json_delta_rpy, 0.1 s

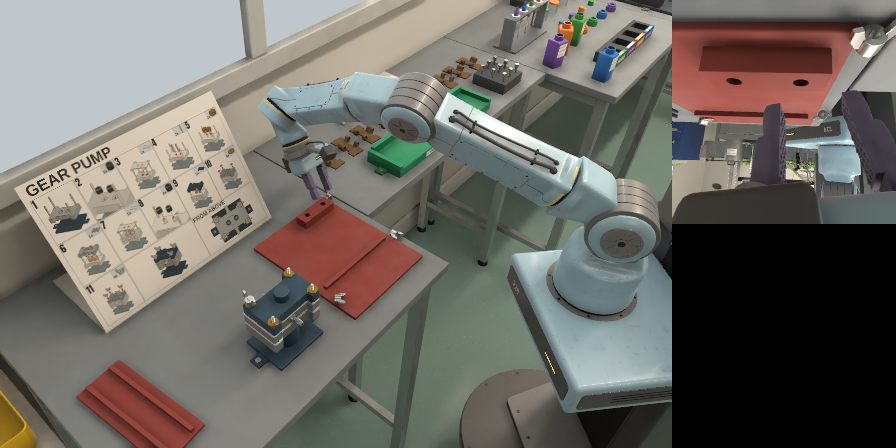R 566 -298 61, -31 43 -85, -63 -76 -16, 38. Base. Camera 641 688 884, -9 -73 -68, -99 12 0

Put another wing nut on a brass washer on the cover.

{"arm": {"position": {"x": -4.2, "y": -10.2, "z": -2.8}, "rotation": {"roll": 0.2, "pitch": 1.2, "yaw": -2.0}}}
